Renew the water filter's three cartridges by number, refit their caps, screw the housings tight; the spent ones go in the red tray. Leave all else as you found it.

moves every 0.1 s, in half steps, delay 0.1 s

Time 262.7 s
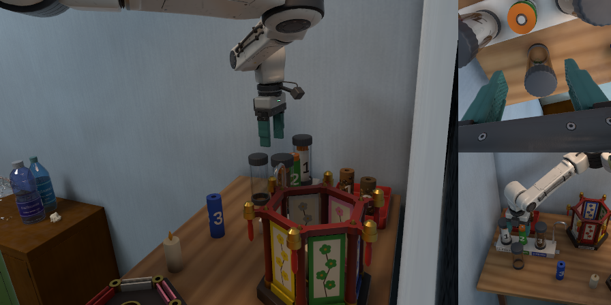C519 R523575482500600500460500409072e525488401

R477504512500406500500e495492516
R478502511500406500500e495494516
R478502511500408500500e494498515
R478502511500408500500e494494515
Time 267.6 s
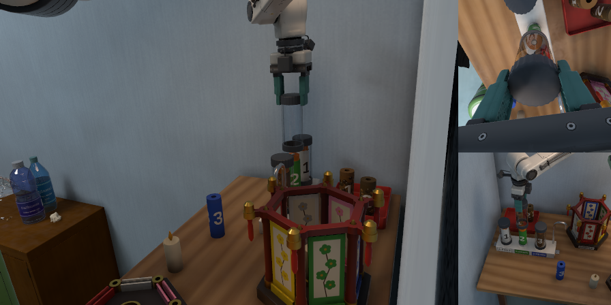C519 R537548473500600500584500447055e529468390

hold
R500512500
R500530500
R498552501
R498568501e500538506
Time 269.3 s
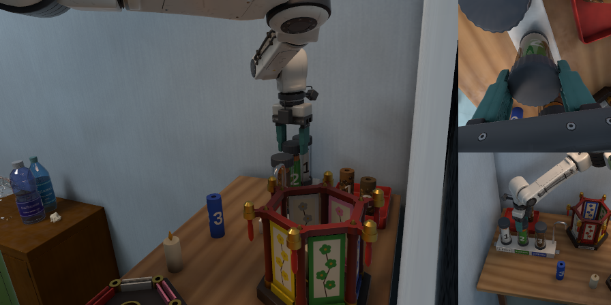C519 R537581474500600500569500428055e527489395

R500504500500606500500e499506496
R500504500500608500500
R500504500500608500500
R500504500500610500500e499512496
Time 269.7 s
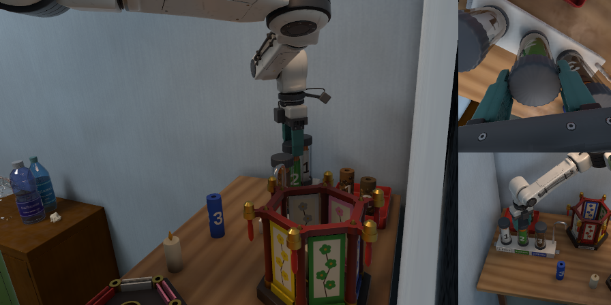C519 R537581474500600500500500400055e527492394

R500504500500610500500
R500504500500608500500e499512496
R500504500500608500500
R500504500500608500500e498512494
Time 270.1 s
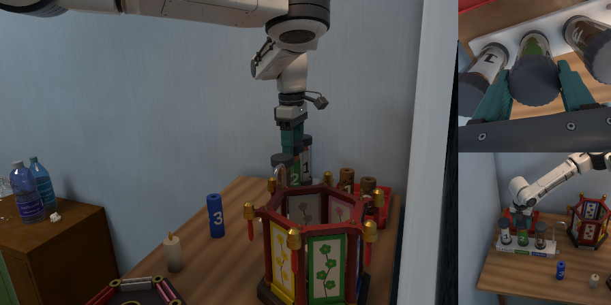C519 R537581474500600500429500430055e526494393

R500504500500608500500
R500504500500608500500
R500504500500610500500e496518495
R500504500500610500500
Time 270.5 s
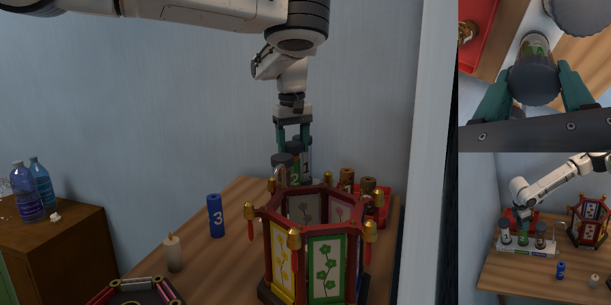C519 R537581474500600500400500501055e526497392

R500504500500608500500e496516495
R500504500500608500500
R500504500500608500500e496520495
R500504500500608500500
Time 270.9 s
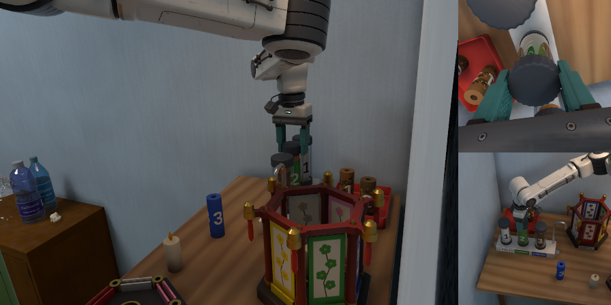C519 R537581474500600500430500571055e525501391

R500504500499608498500e494522496
R500504500499606498500
R500504500500588500500e494516496
R500504500500564500500
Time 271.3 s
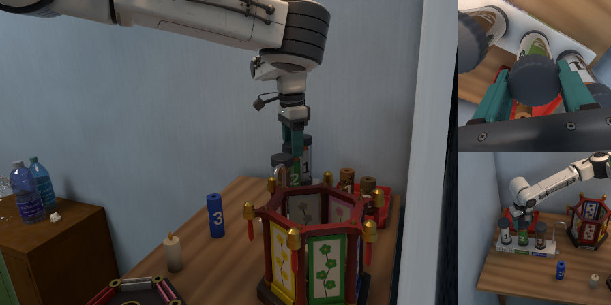C519 R537581474500600500498500600055e524505390

R500502500500534500500
R500502500500512500500
hold
hold
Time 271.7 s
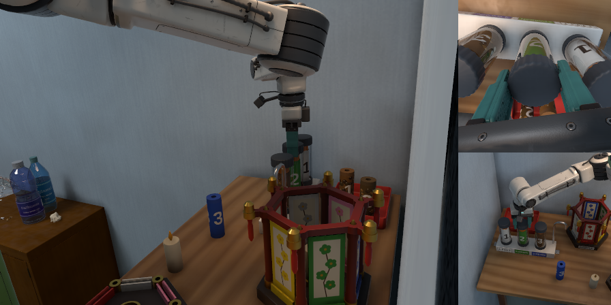C519 R537581474500600500520500598055e524506390

R500504500500502500511
hold
R500504500500500500500
hold
hold
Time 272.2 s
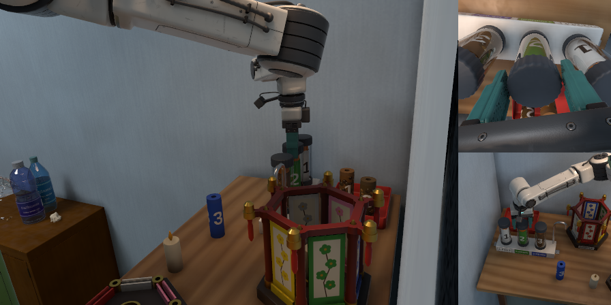C519 R537582474500600500520500598066e524506390

hold
R499498498500486500500
R499498498500462500500
R500498500500434500500e505484503
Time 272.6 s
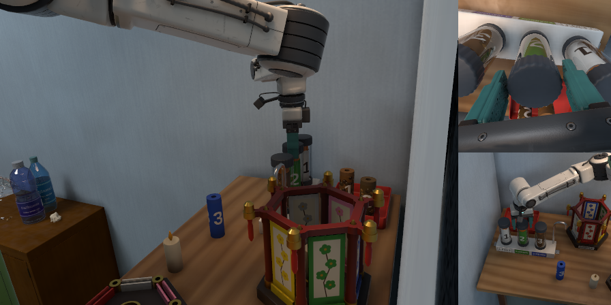C519 R537582473500600500508500600066e524506390

R498498501500408500500
R498498501500394500500e506476506
R500498500500390500500
R500498500500388500500e506476506
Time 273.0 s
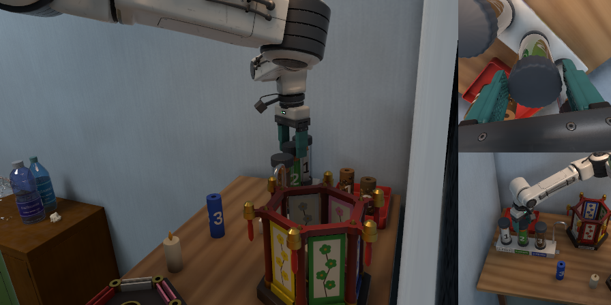C519 R537582474500600500439500579066e525501391

R500500500500388500500
R500498500500388500500e504480505
R500498500500388500500
R498498501500388500500e502484508
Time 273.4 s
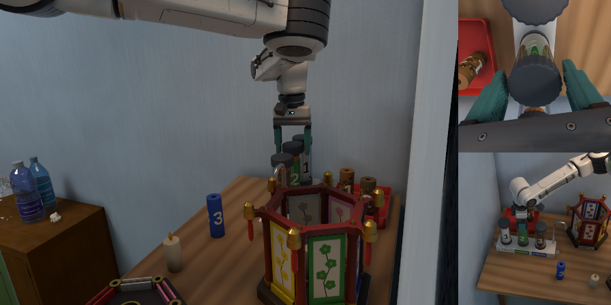C519 R537581474500600500400500509066e526497392

R498500501500386500500
R500498500500386500500e502482508
R499500498500388500500
R500498500500388500500e502482506
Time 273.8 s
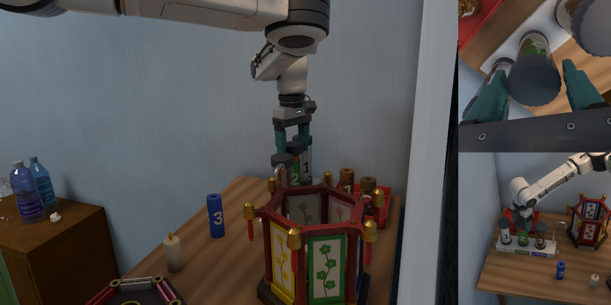C519 R537582473500600500426500432066e526494393

R500498500500388500500
R500498500500388500500e501486504
R499500498500388500500
R500498500500388500500e501484502
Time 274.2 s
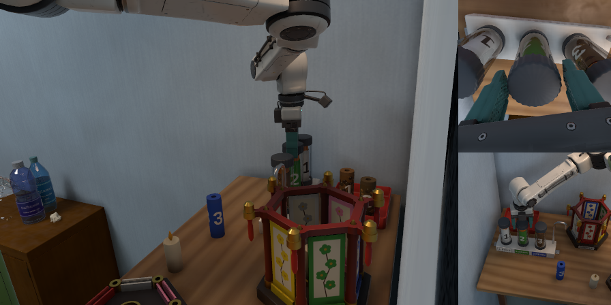C519 R537581473500600500500500400066e527491394

R500498500500388500500
R500498500500400500500
R500500500500422500500e500492500
R500498500500450500500
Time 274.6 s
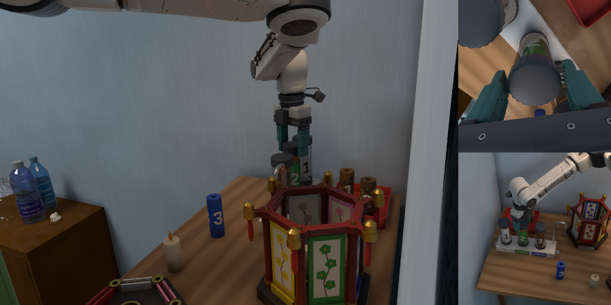C519 R537581473500600500565500424066e527489395

R498498501500478500500
hold
hold
R500500500500500500460
R500500500500500500460
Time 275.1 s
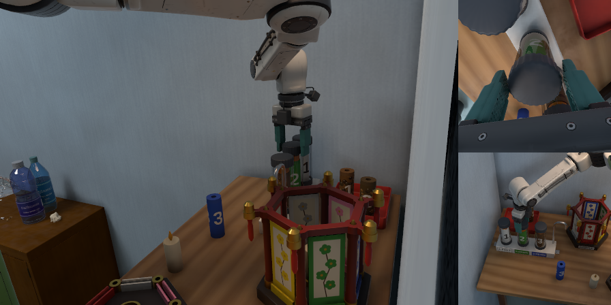C519 R537581473500600500573500431066e527489395

R500498500500500500460
R500498500500500500460
R500498500500500500460
R500498500500500500490
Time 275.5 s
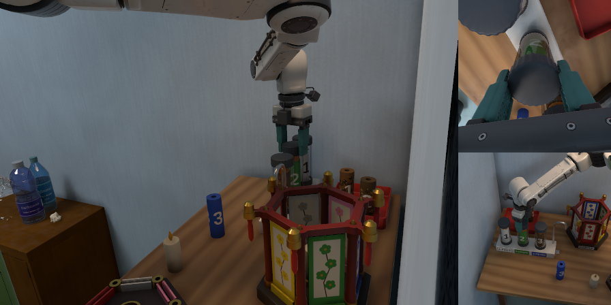C519 R537581473500600500573500431055e527489395

R500498500500514500490
R500498500500536500490
R500498500500562500500e500502500
R500498500500588500500
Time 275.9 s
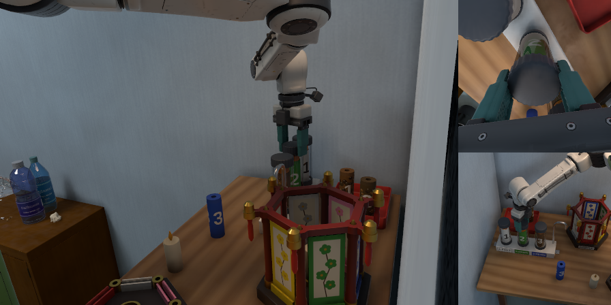C519 R537581473500600500553500415055e527490395

R500500500500602500500e499508498
R500500500500606500500
R500500500500608500500e500506494
R500500500500608500500
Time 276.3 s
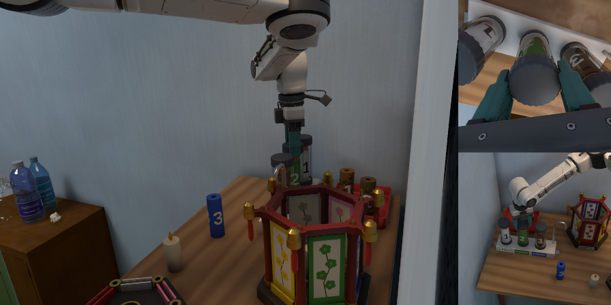C519 R537581474499600500479500402055e527492394

R500500500500606500500
R500500500500606500500e499512496
R499500498500608500500
R499500498500608500500e499510498
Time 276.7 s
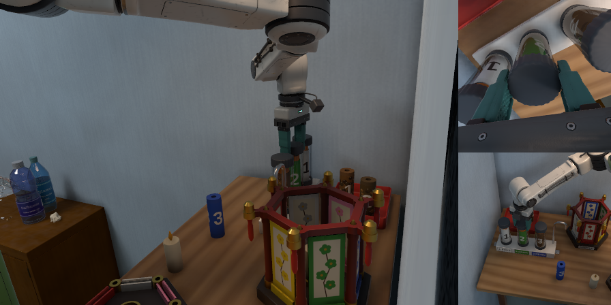C519 R537582474500600500416500445055e526494393

R499500498500608500500
R499500498500606500500
R499500498500606500500e499512496
R499500498498608501500
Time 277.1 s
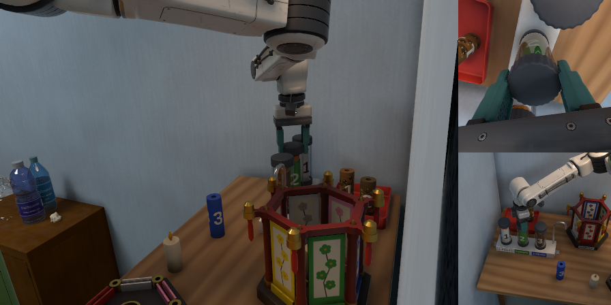C519 R537582474500600501402500521055e526497392

R499500498498608501500
R497500499500606500500e496518495
R497500499500606500500
R497500499500608500500e497516497
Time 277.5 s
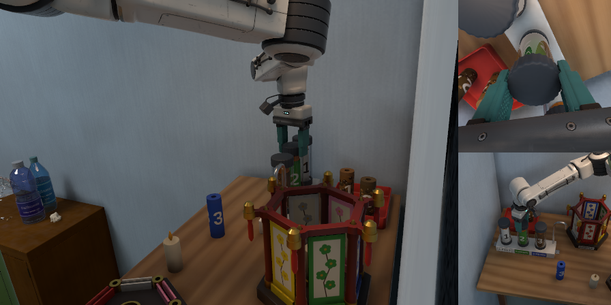C519 R537582474500600500446500584055e525501391

R497500499500608500500
R497500499500606500500
R497500499500594500500e495516497
R497498499500574500500
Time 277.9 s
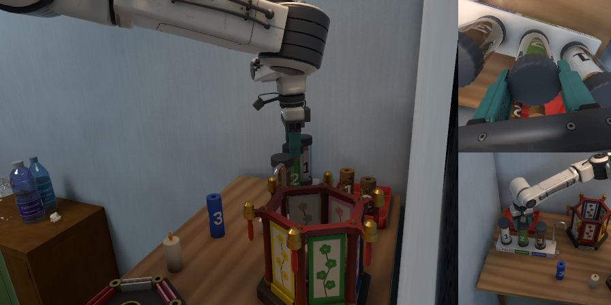C519 R537582473501600500518500598055e524505390

R498498501501548502500
R498498501501522502500
hold
hold
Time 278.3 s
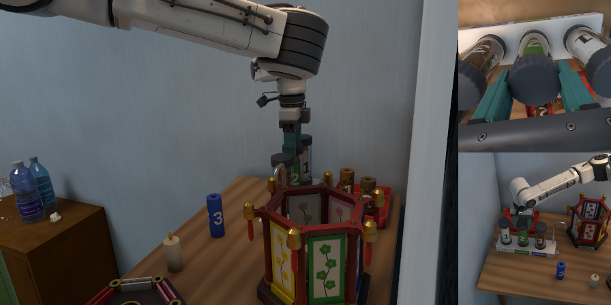C519 R537582473500600500539500592055e523507390

R498498501500500500512
hold
hold
hold
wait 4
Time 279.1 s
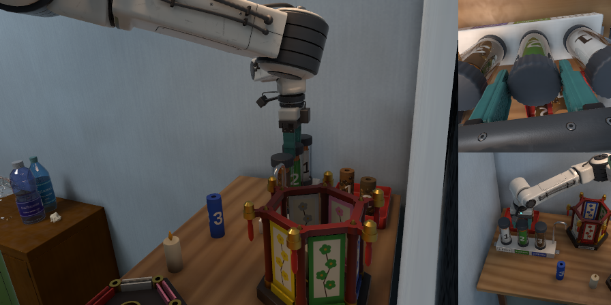C519 R537582474500600500539500592067e523507390

R499500498500496500500
R499500498500474500500
R500500500500448500500
R500498500500420500500e506482504
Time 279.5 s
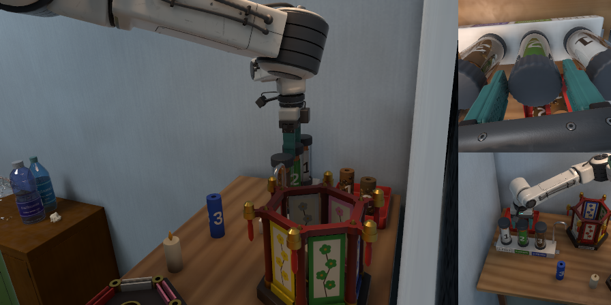C519 R537582473500600500527500596067e524506390

R500500500500400500500
R500500500500390500500e507476508
R500500500500388500500
R500498500500388500500e506476506
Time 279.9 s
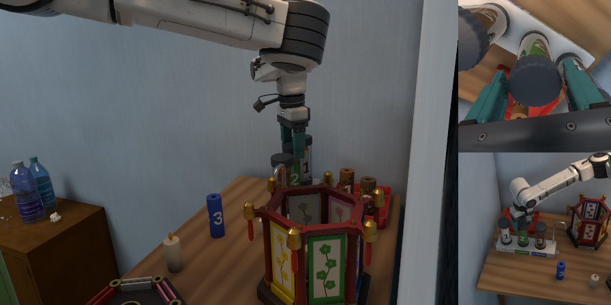C519 R537582474500600500456500590067e525502391

R499498498500388500500
R498498501500388500500e504478505
R500498500500388500500
R500498500500388500500e503484509
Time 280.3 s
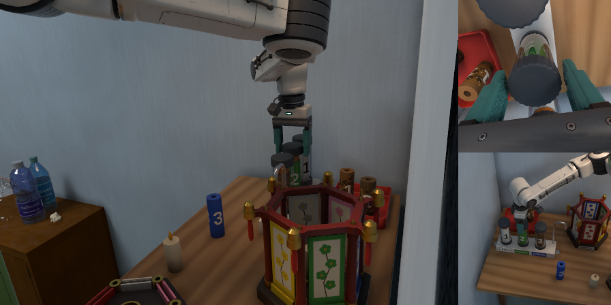C519 R537582474500600500404500528067e526497392

R499500498500388500500
R500498500500386500500e502484508
R498500501500386500500
R498500501500388500500e502482506
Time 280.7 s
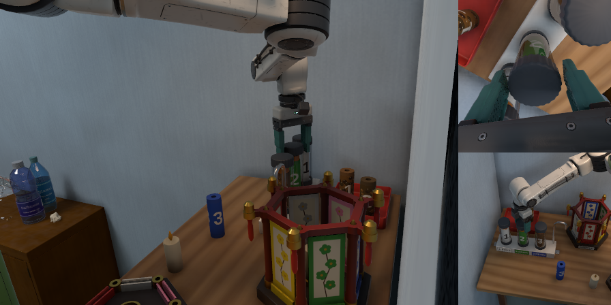C519 R537582473500600500415500448067e526494393

R500500500500388500500
R500498500500388500500e501484504
R500500500500388500500
R500498500500388500500e501486502
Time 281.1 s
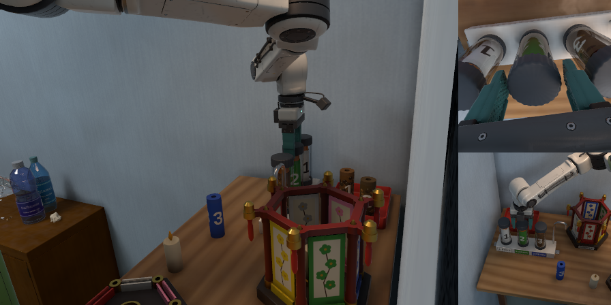C519 R537582473500600500480500402067e527491394

R500500500500392500500
R500498500500410500500
R500500500500436500500e500492500
R500498500500466500500
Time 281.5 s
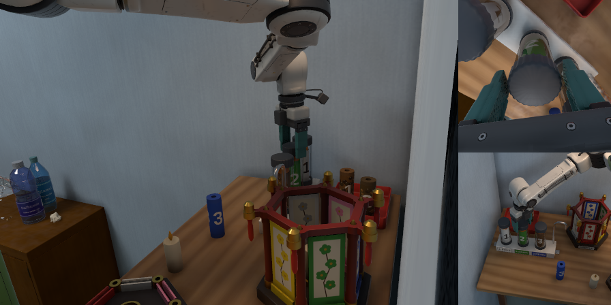C519 R537582474500600500549500413067e527490395

R498498501500488500500
hold
R500500500500500500460
R500500500500500500460
